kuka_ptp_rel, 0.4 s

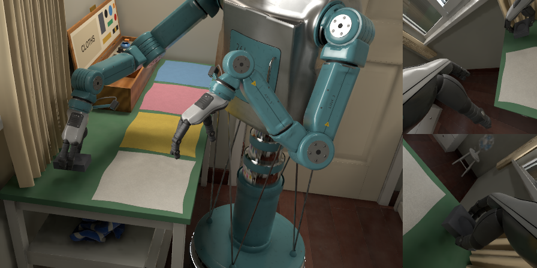R joints 50 21 -41 67 44 -54 -24, 626 -172 791, 12 -13 -98, 72 70 0, 50, tips 15 13 124, 21 78 125, 4 79 125. L joints 31 14 -35 132 3 -112 39, 431 116 929, 0 0 -100, -100 0 0, 96, tips 15 12 123, 21 -106 124, 4 -106 125. Torso joints 300. Base. Camera 1007 787 1493, -57 -64 -52, -77 63 7

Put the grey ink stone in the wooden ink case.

R: PTP_REL {A1 -0.73, A2 1.71, A3 0.03, A4 4.21, A5 1.18, A6 -2.11, A7 -0.29}
R: GRIP(34.9)
L: PTP_REL {A1 -0.05, A2 -0.02, A3 0.03, A4 0.03, A5 -0.04, A6 0.00, A7 -0.05}
